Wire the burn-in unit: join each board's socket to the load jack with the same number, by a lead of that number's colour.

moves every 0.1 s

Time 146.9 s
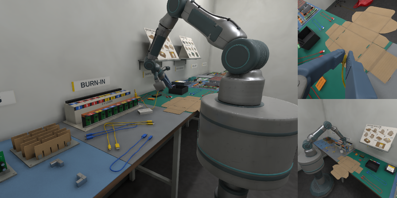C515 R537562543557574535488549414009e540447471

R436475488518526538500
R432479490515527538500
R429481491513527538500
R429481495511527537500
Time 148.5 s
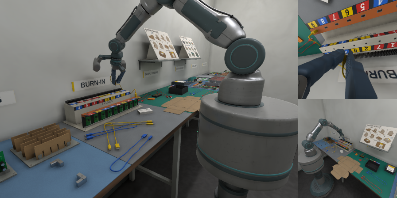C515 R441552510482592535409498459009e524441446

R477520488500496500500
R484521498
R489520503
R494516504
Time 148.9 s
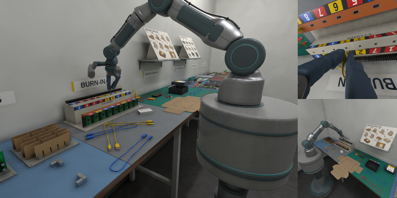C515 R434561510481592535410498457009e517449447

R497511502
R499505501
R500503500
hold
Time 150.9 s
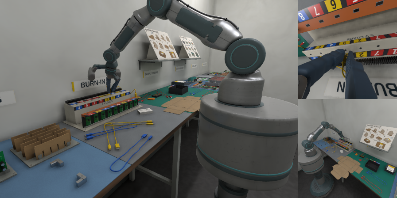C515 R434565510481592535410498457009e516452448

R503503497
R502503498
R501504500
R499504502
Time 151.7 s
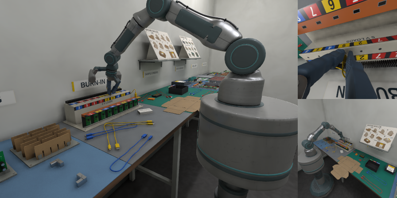C515 R434568510480592534410497457009e515453449

R501506499
R501506500
R502507500
R502508500
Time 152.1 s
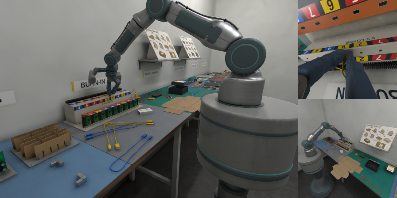C515 R434569510480592534410497457009e514454449

R502508499
R501509499
R502510499499500499500
R502511499496500498500
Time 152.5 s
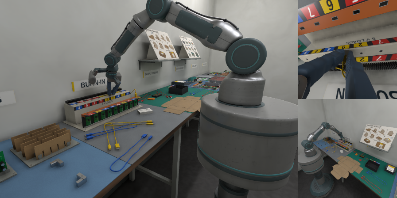C515 R434570510480592534410497457009e514455450

R503511498493500496500
R503512498492500496500
R503512498492500496500
R503512498
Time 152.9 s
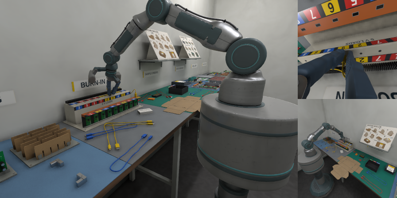C515 R434570510484595527410497457009e514457452

hold
hold
R502506499
R502501499497500499511
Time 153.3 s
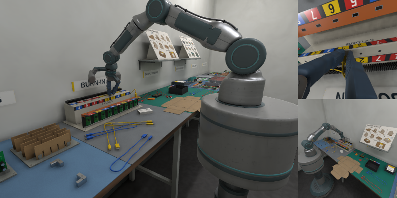C515 R435570509485596525410497457009e514458452

R502500499
hold
hold
hold
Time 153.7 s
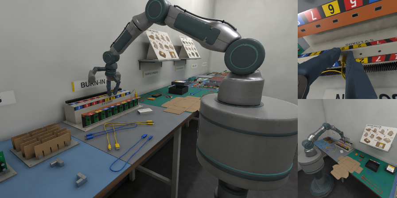C515 R435570509485596524410497457020e514458452

R501497500
R501496500
hold
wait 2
R501497499
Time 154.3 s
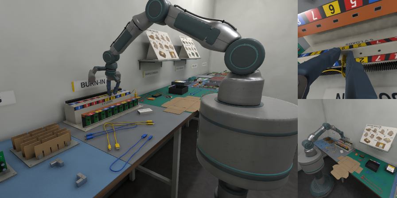C515 R435569509485596523410497457020e514457452

R502495497
R503491495
R504487491500500499500
R508481485500498498500
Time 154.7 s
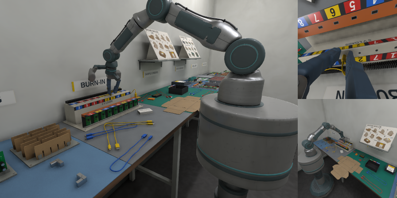C515 R435567508486596523410497457020e515455451

R513476479500496496500
R521475470500493493500
R528476462500489490504
R535478455500485488500
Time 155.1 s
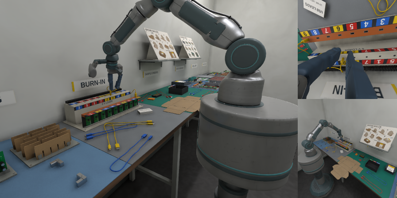C515 R443557496492597523415505447020e520443443

R540480450500482485505
R542481448500480483500
R542483447499478483500
R540488448499476482500
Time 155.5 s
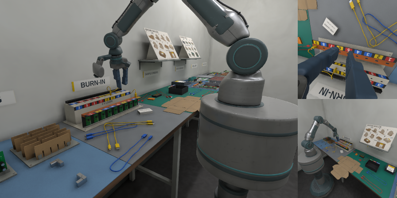C515 R460549475506597523436522426025e528430431

R538494450499475480500
R534503452499472477503
R530510454499470474500
R527516456500468472500
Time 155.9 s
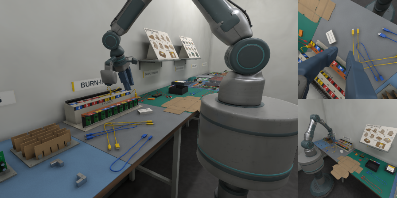C515 R475550455525592530480535409028e527427420

R525520457500466471500
R524522457500465469500
R523522458501466468500
R522522459502466467500
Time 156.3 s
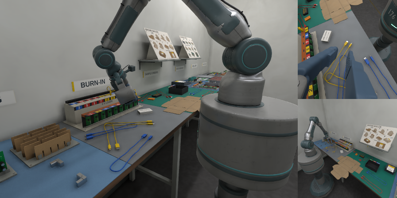C515 R484559437543576549542532415028e516436405

R521521461503467468500
R519522466504470470500
R516524473504475473500
R512528482504483479500
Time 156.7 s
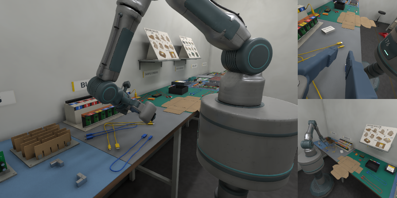C515 R492569422544552573583507445028e506451385

R510531490503489484500
R508533498502495490500
R506533502501499494500
R504529504501501496500
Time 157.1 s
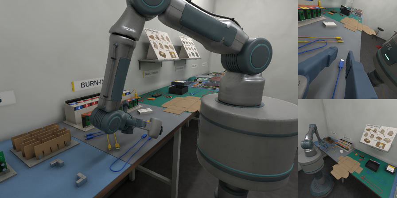C515 R495583420545541580588494454028e499468379

R503523503
R503516502500501499500
R503509501
R501503501
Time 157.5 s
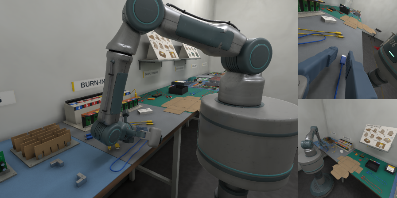C515 R495591421547538580588491453028e496476379

R501500501
hold
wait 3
R502500500
R504501500
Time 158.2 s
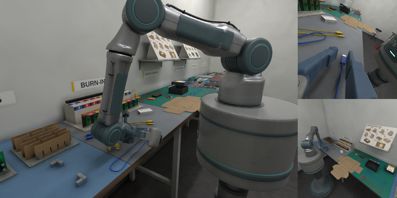C515 R495591421547539579588491453028e496477379

R506502501
R505503501
R503504501
R502504500
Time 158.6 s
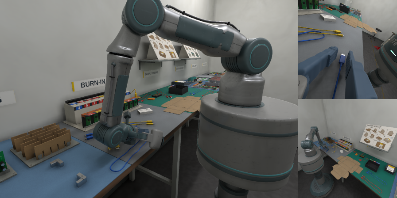C515 R497593421547539579588491453028e495478379

R501504500
R501504500
R501505500
R502505500
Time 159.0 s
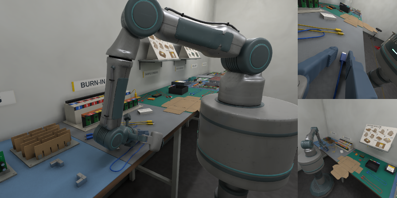C515 R497595421547539580588492453028e495480378

R501499500
hold
hold
hold
hold
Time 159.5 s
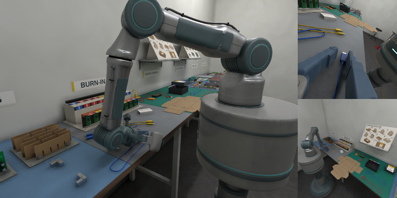C515 R497595421547539580588492453028e495480378

hold
R503499501499499499500
R504499502499498499500
R504499503
R502499503
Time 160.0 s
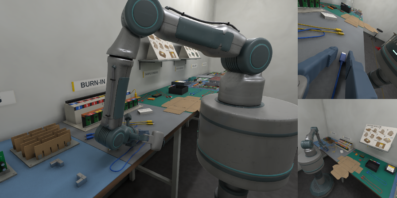C515 R497595421545539580589491454028e495479378

R500499502500500500472
hold
hold
hold
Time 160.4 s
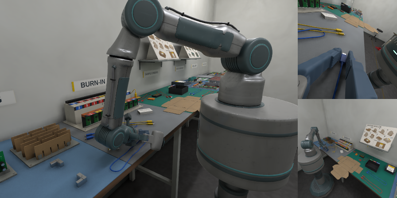C515 R497595422545539580589491454015e495479379

hold
hold
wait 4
R501496500
R501491500500501500500
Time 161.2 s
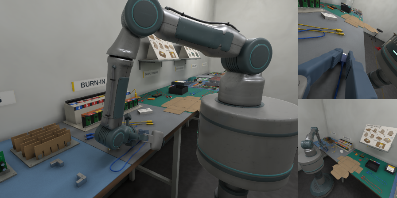C515 R497594422545539580589491454014e495479379

R501482501499502501500
R500472501496504501500
R498460501492509503500
R495450502488514505500
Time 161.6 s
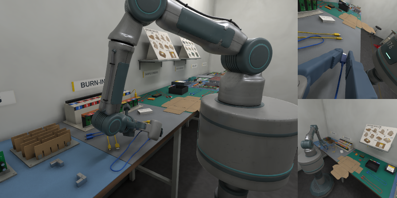C515 R496584422549545574586490449014e498466383

R493442503483518507500
R491437502479520510500
R489434502477520513500
R487433502476518516500
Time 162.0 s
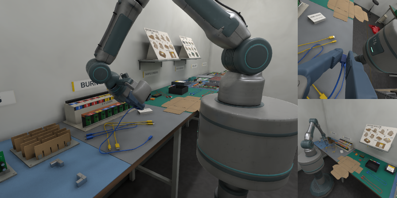C515 R492558423557570542571483432014e514438400

R486433502477515518500
R486433502477513519500
R487432502478510521500
R488431501480508523500
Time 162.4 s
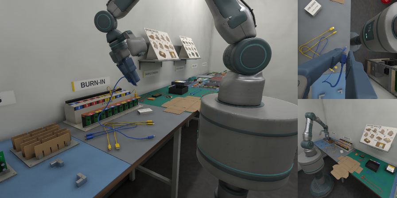C515 R486530423538592504563477426014e540418411

R490430500483505524500
R492430500484503524500
R493430500486502524500
R493432500489501524500
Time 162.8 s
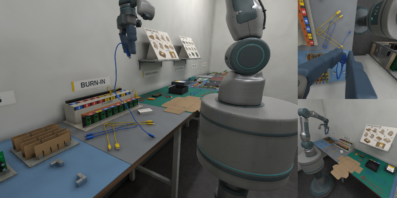C515 R482500423504598479567482428014e566408412

R494440500492500522500
R495451500494500518500
R497467500496499513500
R498480500497499508500
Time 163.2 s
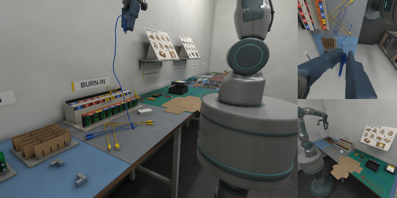C515 R479479424478593470570494429014e580405408

R499490499
hold
hold
hold
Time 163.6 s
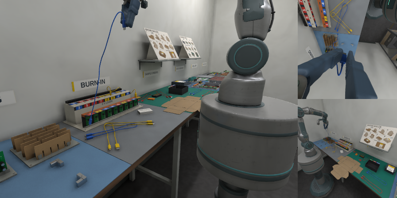C515 R479477423475592469571495430014e581405408

R502499500500500501500
hold
hold
hold
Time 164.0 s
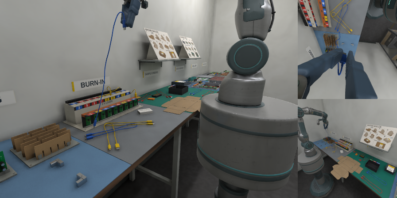C515 R479477423475592469571496430014e582405408

hold
hold
hold
hold
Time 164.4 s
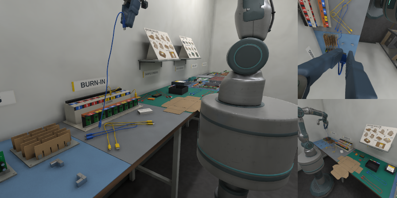C515 R479477423475592469571496430014e582405408

hold
hold
hold
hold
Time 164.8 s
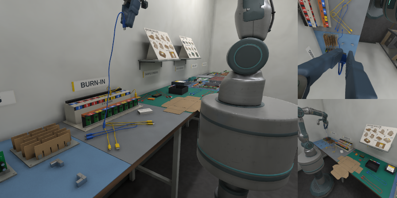C515 R479477423475592469571496430014e582405408

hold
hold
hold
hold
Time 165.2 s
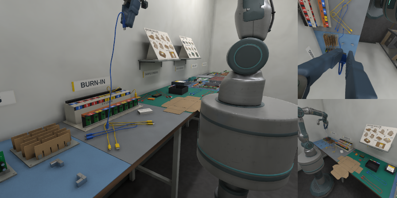C515 R479477423475592469571496430014e582405408

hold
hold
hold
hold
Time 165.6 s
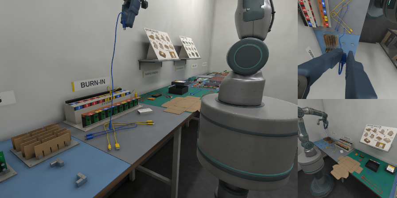C515 R479477423475592469571496430014e582405408

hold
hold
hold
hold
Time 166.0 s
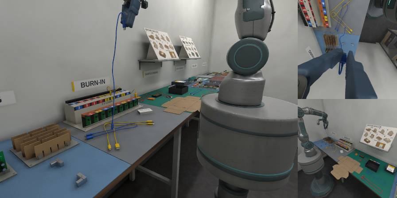C515 R479477423475592469571496430014e582405408

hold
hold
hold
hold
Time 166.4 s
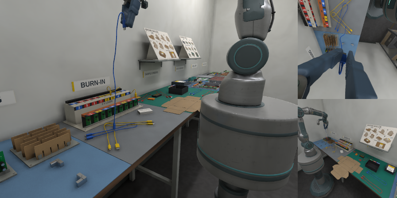C515 R479477423475592469571496430014e582405408

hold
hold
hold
R504502501500501500500
